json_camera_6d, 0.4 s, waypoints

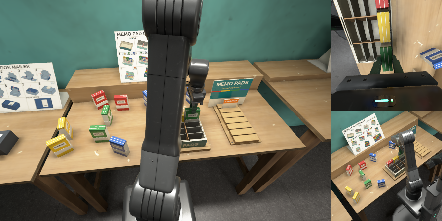R 137 -8 793, 0 72 70, -11 -69 71, 30. Base. Head -6 44. Camera 698, 0 -72 -70
{"arm": {"position": [0.137, -0.008, 0.793], "rotation": [-0.994, 0.080, -0.080, -0.114, -0.694, 0.711], "gripper": 0.030}, "base": [0.000, 0.000, 0.000], "head": [-0.110, 0.771]}

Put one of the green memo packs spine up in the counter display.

{"arm": {"position": [0.137, 0.012, 0.815], "rotation": [-0.994, 0.081, -0.080, -0.113, -0.694, 0.711], "gripper": 0.025}, "base": [0.000, 0.000, 0.000], "head": [-0.108, 0.771]}
